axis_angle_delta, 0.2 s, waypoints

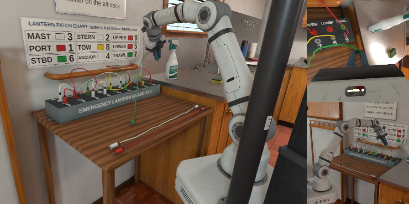R 718 72 247, 39 -37 -84, 27 -83 49, 13. Base. Camera -376 521 392, 87 -35 -33, -35 -93 6

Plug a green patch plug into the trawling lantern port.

position: 2.3 2.0 0.0; rotation: 0.50 -0.52 -0.69 9.4; gripper: 0.7
base: 0.0 0.0 0.0
